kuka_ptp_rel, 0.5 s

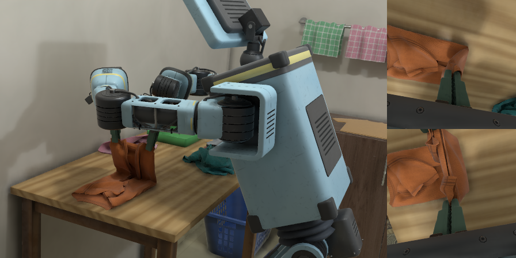R joints 112 9 -86 110 76 -99 101, 413 22 952, 22 -4 -97, -4 -100 3, 3. L joints 111 12 -81 74 -90 96 61, 546 22 955, -9 -7 -99, -3 -100 7, 3. Torso joints 417. Base. Camera -345 1472 1461, 37 -89 -26, -91 -41 8

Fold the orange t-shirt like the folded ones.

R: PTP_REL {A1 0.02, A2 -0.02, A3 0.01, A4 0.10, A5 0.01, A6 -0.05, A7 0.11}
R: GRIP(0.0)
L: PTP_REL {A1 0.01, A2 0.07, A3 0.02, A4 0.20, A5 0.01, A6 0.01, A7 0.13}
L: GRIP(2.8)
SET_base({forward -0.1, left 5.7, turn_left 0.00})
